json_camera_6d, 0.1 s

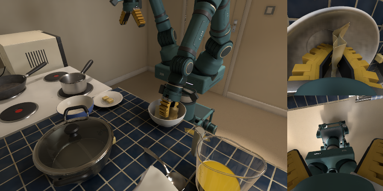R -55 -331 789, 2 86 51, -72 -34 61, 87. L 90 73 668, -26 94 23, -65 0 -76, 0. Camera 456, -2 -86 -51
{"right": {"position": [-0.055, -0.331, 0.789], "rotation": [-0.697, 0.383, -0.606, -0.716, -0.344, 0.607], "gripper": 0.087}, "left": {"position": [0.090, 0.073, 0.668], "rotation": [0.715, 0.343, -0.609, -0.650, 0.004, -0.760], "gripper": 0.000}}

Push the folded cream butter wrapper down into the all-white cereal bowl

{"right": {"position": [-0.055, -0.331, 0.789], "rotation": [-0.697, 0.383, -0.605, -0.716, -0.344, 0.607], "gripper": 0.087}, "left": {"position": [0.093, 0.082, 0.676], "rotation": [0.715, 0.348, -0.606, -0.674, 0.113, -0.730], "gripper": 0.000}}
